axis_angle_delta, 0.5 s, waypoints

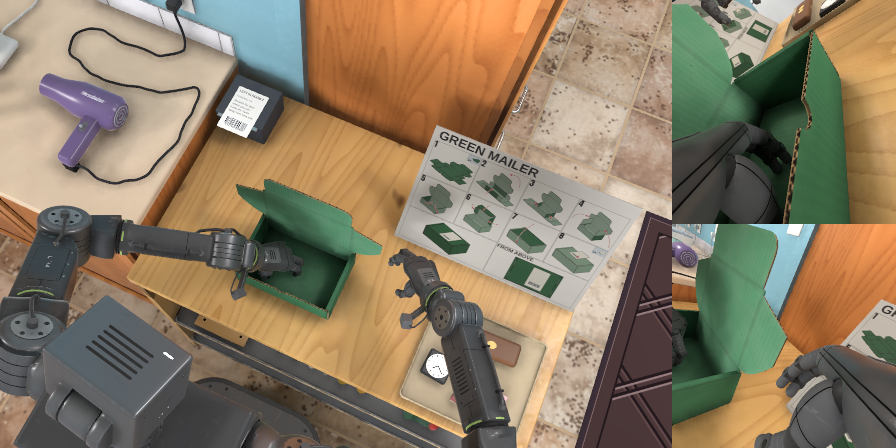R 494 -227 915, -2 38 -92, 84 51 20, 46, tips 13 10 105, 20 69 105, 5 69 105, -8 34 55, -18 33 50. L 436 11 794, 0 0 -100, -60 80 0, 46, tips 12 -9 104, 20 -69 105, 5 -67 104, -8 -34 54, -17 -33 49. Base. Camera 86 -252 2230, 33 13 -94, 41 -91 2

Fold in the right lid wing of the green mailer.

right position: 2.9 0.3 -0.1; rotation: 0.37 0.02 -0.93 6.3; gripper: 4.6; thumb: 0.0 0.0 0.0; index: 0.0 0.1 0.0; middle: 0.0 0.1 0.0; ring: 0.0 0.0 -0.1; little: 0.1 0.0 0.0
left position: -0.1 0.3 -1.1; rotation: 0.43 0.39 -0.81 0.6; gripper: 4.4; thumb: 0.0 -0.2 0.0; index: -0.1 0.2 0.0; middle: 0.0 -0.1 0.0; ring: 0.0 0.0 0.0; little: -0.1 0.0 -0.1
